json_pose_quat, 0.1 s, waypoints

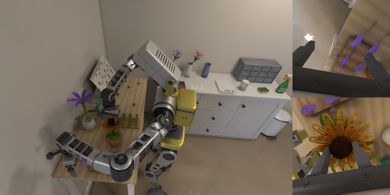R 359 157 248, 0 1 -100, 100 4 0, 48. L 440 440 202, 0 0 -100, 39 -92 0, 110. Base. Camera 25 753 1031, 15 -73 -66, -97 -23 4
{"right": {"position": [0.359, 0.157, 0.248], "rotation": [0.001, -0.694, -0.720, -0.004], "gripper": 0.048}, "left": {"position": [0.440, 0.440, 0.202], "rotation": [0.002, -0.980, -0.197, 0.000], "gripper": 0.110}, "base": [0.000, 0.000, 0.000]}

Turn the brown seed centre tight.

{"right": {"rotation": [0.001, -0.691, -0.723, -0.004], "gripper": 0.055}, "left": {"rotation": [0.002, -0.980, -0.198, -0.006]}}
